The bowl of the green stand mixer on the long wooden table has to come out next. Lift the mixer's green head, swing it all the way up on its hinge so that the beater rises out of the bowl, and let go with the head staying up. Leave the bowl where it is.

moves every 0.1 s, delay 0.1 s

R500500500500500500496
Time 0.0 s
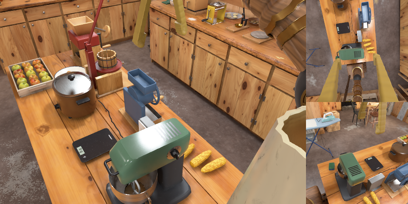C539 R505580431500600500583500555140

R496504496501500499500
R491510491502500496488
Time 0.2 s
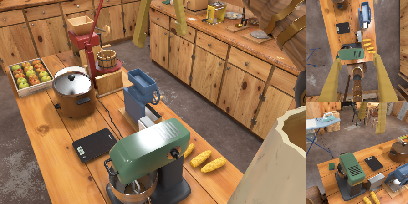C539 R504580431500600500583500555140

R485518486504500494500
R479525481505500492478
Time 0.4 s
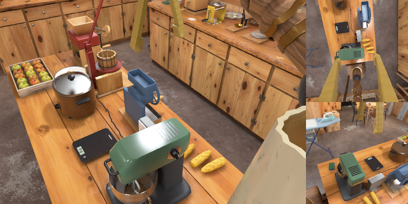C539 R502583429504600502583495555139

R476529478506501491500
R474531478506501491500
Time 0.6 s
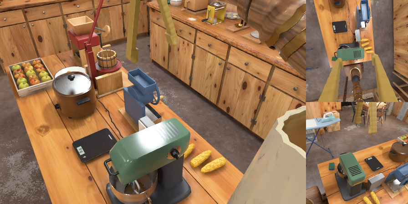C539 R497589424511599506583487555124

R475531477506500491489
R475532477506500491500
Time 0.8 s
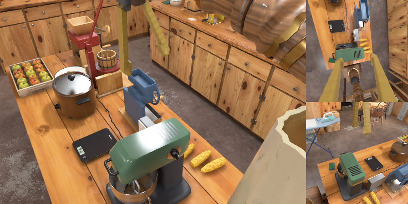C539 R491596420519598511582478553117

R475533477506501491484
R475535477506501491500
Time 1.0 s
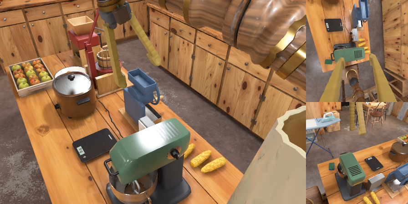C539 R486603415527595517580468552107

R475536477505500491484
R474537476505500491500
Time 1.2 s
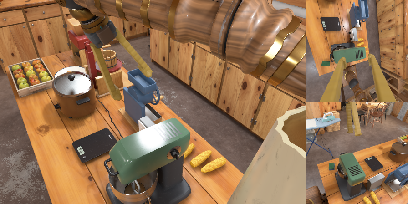C539 R481610410534591522577459549096

R473540476506501490485
R473541476506501489500
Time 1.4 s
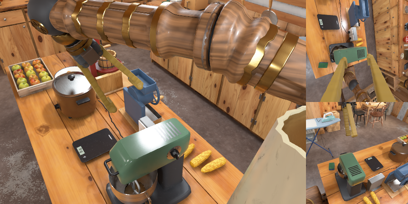C539 R473621403543586527572449546084

R474542476506501489485
R474543476506501489500
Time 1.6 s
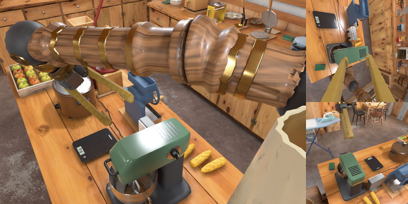C539 R469628399549581531569442543077

R474543477506501489490
R475544478506501489500
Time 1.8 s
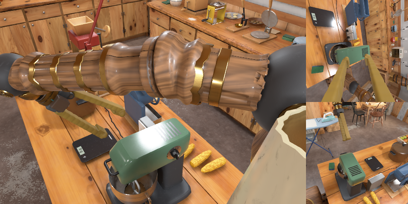C539 R463637394557575535563433539067

R477544478506501489500
R477545479506501489500
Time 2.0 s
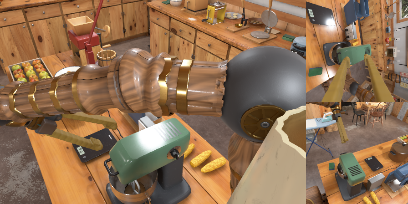C539 R458646390563567539557426535064

R478546481506501489500
R482544484505502490500
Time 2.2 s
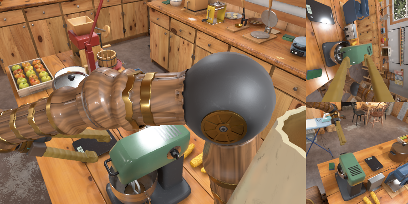C539 R453656385569559542550419531064

R486539487505501492500
R491531492504501494500
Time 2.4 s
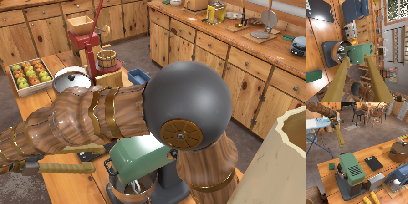C539 R450666382574551544544414526064

R496523495502501496500
R499513498501501498500
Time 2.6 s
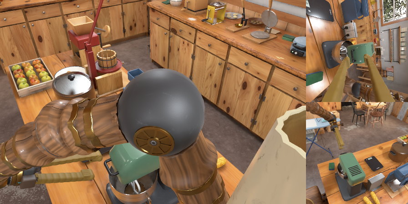C539 R448672380576546545540411524064

R499505500
hold
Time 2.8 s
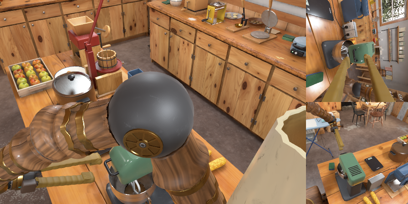C539 R448674380577545546539411523064

hold
R504506502501500498488
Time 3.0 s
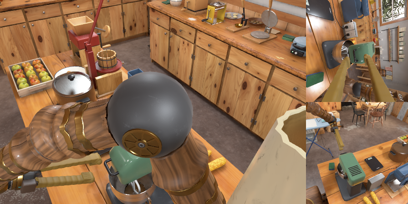C539 R448674380577545545539411523064

R508514506502500495474
R514519510504500493500
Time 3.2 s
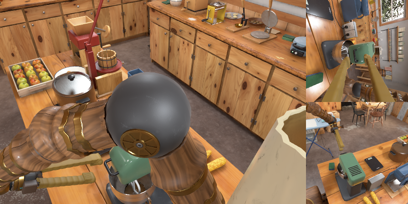C539 R449676381578543546537410522064

R519519512505500493462
R519514511503500495500
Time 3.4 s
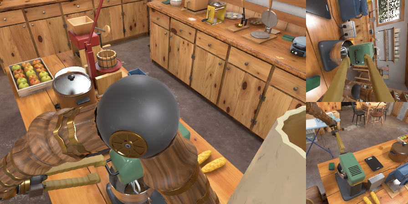C539 R452680383580537547532407519061

R515508509501500498460
R510504506500500500460
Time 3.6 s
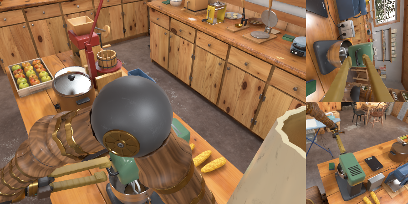C539 R456683385581534548529406517045

R506503504499500501460
hold
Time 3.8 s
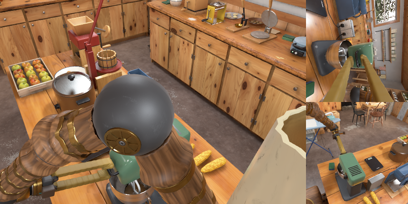C539 R458684387581534547529406517027

hold
hold
